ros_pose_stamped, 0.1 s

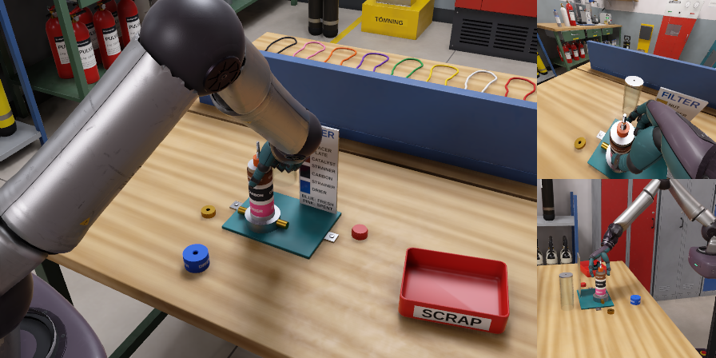R 605 106 136, -17 47 -86, 94 34 0, 39, tips 15 10 125, 15 84 125, 6 44 74, -10 40 66, -21 39 60. Base. Camera -23 -532 762, 58 57 -59, 68 -73 -5
pose: {position: {x: 0.6053, y: 0.1056, z: 0.1363}, orientation: {x: -0.555, y: -0.790, z: -0.150, w: 0.212}}
gripper: {position: 0.0391}
thumb: {thumb_x: 0.0153, thumb_y: 0.0096, thumb_z: 0.1245}
index: {index_x: 0.0148, index_y: 0.0835, index_z: 0.1254}
middle: {middle_x: 0.0065, middle_y: 0.0439, middle_z: 0.0745}
ring: {ring_x: -0.0101, ring_y: 0.0402, ring_z: 0.0657}
little: {little_x: -0.0213, little_y: 0.0390, little_z: 0.0597}
base: {forward: 0.0000, left: 0.0000, turn_left: 0.000}

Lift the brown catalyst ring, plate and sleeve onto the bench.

pose: {position: {x: 0.6053, y: 0.1061, z: 0.1358}, orientation: {x: -0.555, y: -0.790, z: -0.150, w: 0.213}}
gripper: {position: 0.0298}
thumb: {thumb_x: 0.0143, thumb_y: 0.0176, thumb_z: 0.1245}
index: {index_x: 0.0148, index_y: 0.0745, index_z: 0.1254}
middle: {middle_x: 0.0065, middle_y: 0.0439, middle_z: 0.0742}
ring: {ring_x: -0.0102, ring_y: 0.0401, ring_z: 0.0657}
little: {little_x: -0.0216, little_y: 0.0397, little_z: 0.0591}
